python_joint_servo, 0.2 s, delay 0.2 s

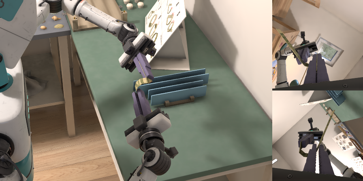R joints 43 32 -26 100 -58 59 -94, 479 -9 1069, 4 100 5, -75 6 -66, 8. L joints 115 44 -126 90 34 53 17, 517 28 1105, 4 -100 3, 62 5 78, 1. Torso joints 263. Camera 221 -1030 1970, 18 74 -64, 98 -22 3
right.servo_j([0.752, 0.556, -0.461, 1.751, -1.016, 1.026, -1.641])
right.gripper.move(0.008)
left.servo_j([2.013, 0.775, -2.192, 1.571, 0.591, 0.927, 0.288])
left.gripper.move(0.001)
torso.move(0.263)

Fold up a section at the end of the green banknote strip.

right.servo_j([0.776, 0.594, -0.498, 1.762, -0.987, 1.000, -1.424])
right.gripper.move(0.009)
left.servo_j([1.986, 0.781, -2.163, 1.564, 0.563, 0.920, 0.407])
left.gripper.move(0.000)
torso.move(0.264)
